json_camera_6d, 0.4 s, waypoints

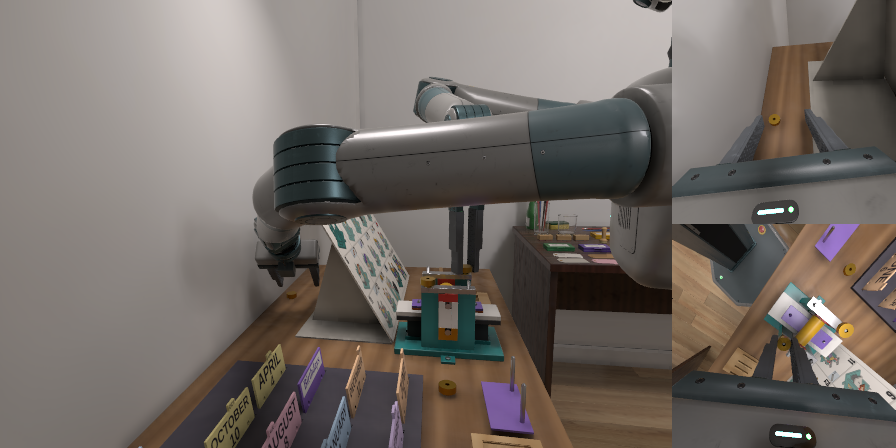R 243 79 804, 3 98 18, -96 8 -28, 23. L -90 135 1023, 8 50 86, 100 -2 -8, 76. Camera 363, -3 -98 -17
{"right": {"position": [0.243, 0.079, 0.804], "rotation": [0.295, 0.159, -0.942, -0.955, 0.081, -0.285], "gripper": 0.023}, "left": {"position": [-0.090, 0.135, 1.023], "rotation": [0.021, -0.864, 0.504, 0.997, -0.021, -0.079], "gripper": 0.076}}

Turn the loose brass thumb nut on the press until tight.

{"right": {"position": [0.242, 0.078, 0.803], "rotation": [0.636, 0.115, -0.763, -0.771, 0.135, -0.622], "gripper": 0.038}, "left": {"position": [-0.090, 0.135, 1.023], "rotation": [0.021, -0.864, 0.503, 0.997, -0.021, -0.079], "gripper": 0.076}}
